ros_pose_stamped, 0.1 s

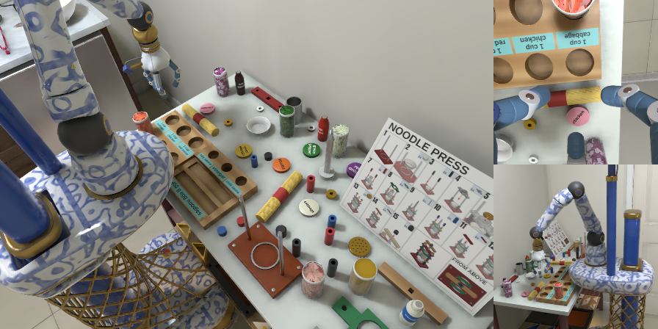R 355 224 177, 0 0 -100, 59 81 0, 55, tips 0 -36 146, 31 18 147, -31 18 147. Base. Camera 31 -720 878, 34 54 -77, 77 -63 -10
pose: {position: {x: 0.3546, y: 0.2237, z: 0.1775}, orientation: {x: -0.311, y: -0.950, z: -0.002, w: 0.001}}
gripper: {position: 0.0551}
thumb: {thumb_x: 0.0000, thumb_y: -0.0356, thumb_z: 0.1464}
index: {index_x: 0.0309, index_y: 0.0177, index_z: 0.1465}
middle: {middle_x: -0.0306, middle_y: 0.0178, middle_z: 0.1466}
base: {forward: 0.0000, left: 0.0000, turn_left: 0.000}

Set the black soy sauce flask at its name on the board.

pose: {position: {x: 0.4111, y: 0.2193, z: 0.1722}, orientation: {x: -0.348, y: -0.937, z: -0.001, w: -0.003}}
gripper: {position: 0.0515}
thumb: {thumb_x: 0.0000, thumb_y: -0.0347, thumb_z: 0.1464}
index: {index_x: 0.0299, index_y: 0.0177, index_z: 0.1465}
middle: {middle_x: -0.0296, middle_y: 0.0168, middle_z: 0.1467}
base: {forward: -0.0002, left: -0.0001, turn_left: 0.000}
